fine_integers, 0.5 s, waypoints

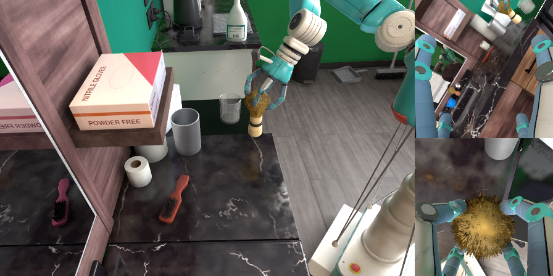R 379 -494 158, 45 -28 -85, -88 -29 -37, 55, tips 0 -35 123, 33 0 123, 0 33 123, -34 0 123. L 382 79 231, 27 -96 -12, -96 -25 -13, 126, tips 0 73 123, 73 0 123, 0 -73 123, -73 0 123. Camera 940 -159 605, -53 -51 -68, -66 75 -5
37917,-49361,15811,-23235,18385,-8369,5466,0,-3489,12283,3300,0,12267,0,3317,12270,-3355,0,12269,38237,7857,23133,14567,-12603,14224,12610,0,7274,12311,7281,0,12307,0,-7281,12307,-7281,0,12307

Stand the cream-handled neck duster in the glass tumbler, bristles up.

34439,-55806,24250,-21993,20471,-8533,3977,0,-2404,11972,1637,0,11730,0,1650,11734,-1684,0,11760,38201,7875,23144,14564,-12606,14232,12610,0,7274,12311,7282,0,12307,0,-7281,12307,-7281,0,12307
